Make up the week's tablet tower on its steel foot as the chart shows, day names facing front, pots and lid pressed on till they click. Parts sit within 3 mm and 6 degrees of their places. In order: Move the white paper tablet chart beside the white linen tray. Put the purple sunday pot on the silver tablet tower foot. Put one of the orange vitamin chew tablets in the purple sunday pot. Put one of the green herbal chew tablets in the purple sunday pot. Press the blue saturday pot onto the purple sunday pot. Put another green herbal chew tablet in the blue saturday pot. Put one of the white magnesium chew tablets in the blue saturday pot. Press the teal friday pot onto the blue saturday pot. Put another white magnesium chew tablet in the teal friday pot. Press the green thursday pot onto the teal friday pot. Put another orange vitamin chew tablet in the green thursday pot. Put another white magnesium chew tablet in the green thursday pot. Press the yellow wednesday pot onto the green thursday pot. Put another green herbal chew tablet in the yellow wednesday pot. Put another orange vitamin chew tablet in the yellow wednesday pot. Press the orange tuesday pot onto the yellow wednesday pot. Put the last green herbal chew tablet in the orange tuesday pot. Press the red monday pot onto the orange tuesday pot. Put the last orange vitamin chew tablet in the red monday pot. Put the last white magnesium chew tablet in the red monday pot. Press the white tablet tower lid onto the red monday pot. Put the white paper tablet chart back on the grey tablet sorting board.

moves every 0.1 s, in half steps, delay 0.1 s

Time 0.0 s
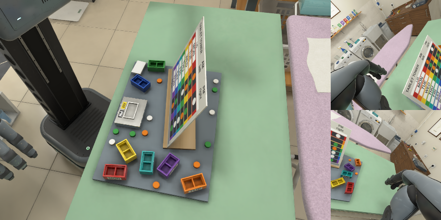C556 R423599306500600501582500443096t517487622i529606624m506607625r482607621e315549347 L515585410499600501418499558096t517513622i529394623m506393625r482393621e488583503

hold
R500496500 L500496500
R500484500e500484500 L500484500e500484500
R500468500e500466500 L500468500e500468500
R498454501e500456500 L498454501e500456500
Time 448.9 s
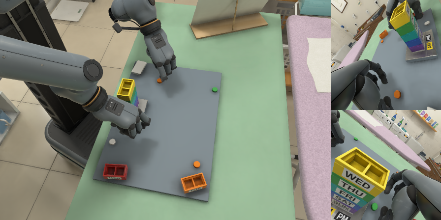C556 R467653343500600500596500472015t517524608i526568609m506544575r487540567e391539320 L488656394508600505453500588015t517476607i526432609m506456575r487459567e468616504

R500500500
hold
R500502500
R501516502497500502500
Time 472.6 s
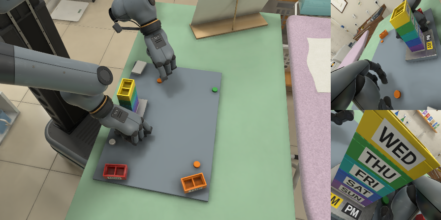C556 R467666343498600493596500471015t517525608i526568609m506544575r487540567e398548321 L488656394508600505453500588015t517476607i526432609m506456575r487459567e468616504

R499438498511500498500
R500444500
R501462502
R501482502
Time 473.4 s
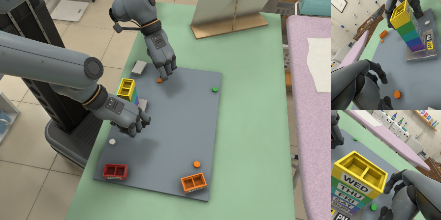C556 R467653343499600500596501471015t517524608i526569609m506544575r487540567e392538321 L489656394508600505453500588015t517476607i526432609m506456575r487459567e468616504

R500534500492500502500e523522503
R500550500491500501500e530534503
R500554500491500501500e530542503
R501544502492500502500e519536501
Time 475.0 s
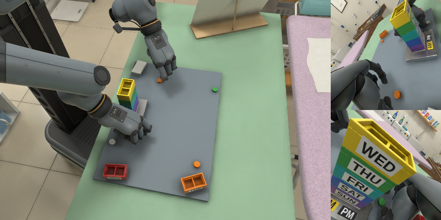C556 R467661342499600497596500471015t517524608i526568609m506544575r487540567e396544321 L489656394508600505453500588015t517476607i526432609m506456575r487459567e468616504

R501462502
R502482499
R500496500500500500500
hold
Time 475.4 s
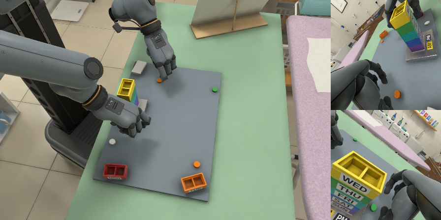C556 R467653342499600500596501471015t517524608i526568609m506544575r487540567e392537322 L488656394508600505453500588015t517476607i526432609m506456575r487459567e468616504

R500500500
R500502500
R501516502496500500500
R501534502492500502500
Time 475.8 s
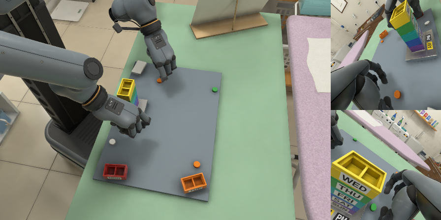C556 R467653342499600500596501471015t517524608i526568609m506544575r487540567e392537321 L488656394508600505453500588015t517476607i526432609m506456575r487459567e468616504

R499548503490500503500
R499554503489500502500
R500544500491500501500
R500530500
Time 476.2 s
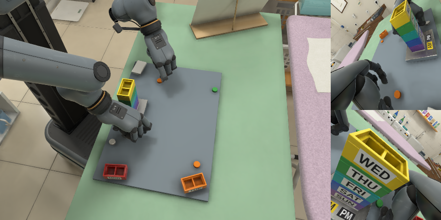C556 R467662343498600493596500471015t517524608i526568609m506544575r487540567e397545321 L488656394508600505453500588015t517476607i526432609m506456575r487459567e468616504

R500518500
R498514501498500501500
hold
hold
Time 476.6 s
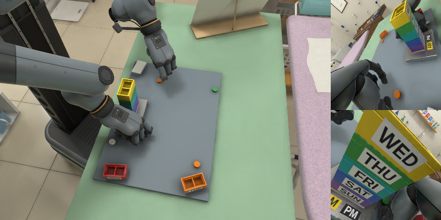C556 R467666343498600491596500471015t517525608i526568609m506544575r487540567e399549322 L488656394508600505453500588015t517476607i526432609m506456575r487459567e468616504

hold
R497494499506500499500
R497476499512500497500i500500501e481476495
R499452498512500497500e478456499
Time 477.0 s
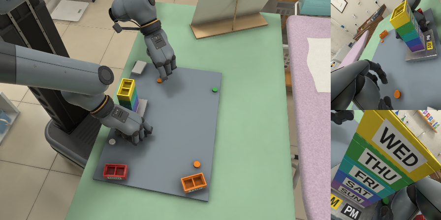C556 R467666343498600493596500471015t517525608i526568609m506544575r487540567e398548321 L488656394508600505453500588015t517476607i526432609m506456575r487459567e468616504

R499438498511500498500
R500444500506500499500
R500462500
R500482500
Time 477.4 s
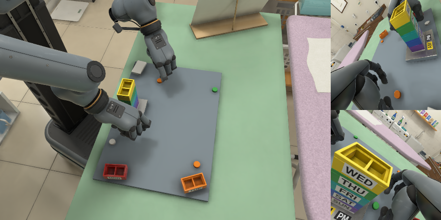C556 R467655343500600500596500471015t517524608i526568609m506544575r487540567e393539321 L488656394508600505453500588015t517476607i526432609m506456575r487459567e468616504

hold
hold
hold
R500516500496500500500
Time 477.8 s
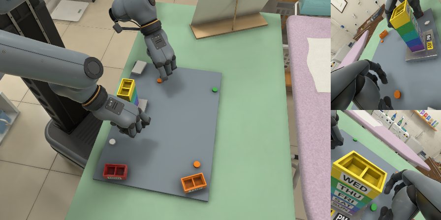C556 R467653342499600500596501471015t517524608i526568609m506544575r487540567e393537322 L488656394508600505453500588015t517476607i526432609m506456575r487459567e468616504

R501536502491500501500
R499550503490500503500
R501554502490500503500
R500544500491500501500
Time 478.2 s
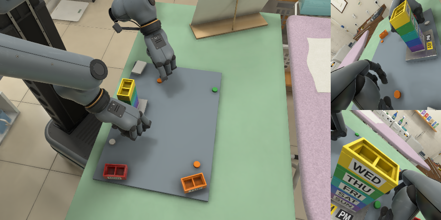C556 R467659343498600495596500471015t517524608i526568609m506544575r487540567e396542322 L488656394508600505453500588015t517476607i526432609m506456575r487459567e468616504

R498530501
R500518500497500499500
R499514498
hold
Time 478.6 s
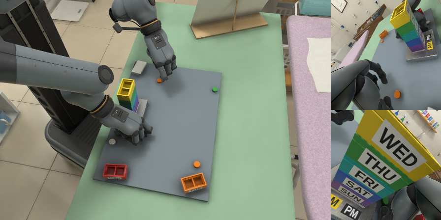C556 R467666343498600491596499471015t517524608i526568609m506544575r487540567e399548322 L488656394508600505453500588015t517476607i526432609m506456575r487459567e468616504

hold
hold
R497494499505500501500i500501501
R497476499512500500500
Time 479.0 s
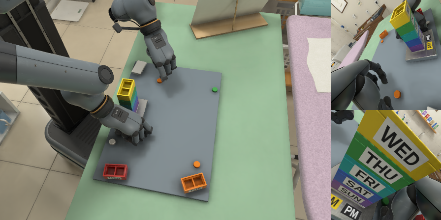C556 R467666343498600491596499471014t517525607i526568609m506544575r487540567e399549322 L488656395508600505453500588015t517476607i526432609m506456575r487459567e468616504

R501452497512500497500
R499438498510500497500
R500444500506500499500e482452506
R499462503
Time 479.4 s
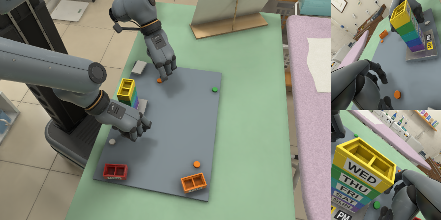C556 R467656342500600499596500471015t517524608i526568609m506544575r487540567e394542321 L488656394508600505453500588015t517476607i526432609m506456575r487459567e468616504

R503482501
R502496499
hold
hold
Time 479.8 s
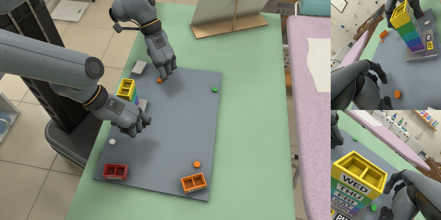C556 R467653342499600500596501471015t517524608i526568609m506544575r487540567e393537322 L489656394508600505453500588015t517476607i526432609m506456575r487459567e468616504

R498516501496500500500
R498534501492500502500
R499548503490500503500
R501554502489500502500
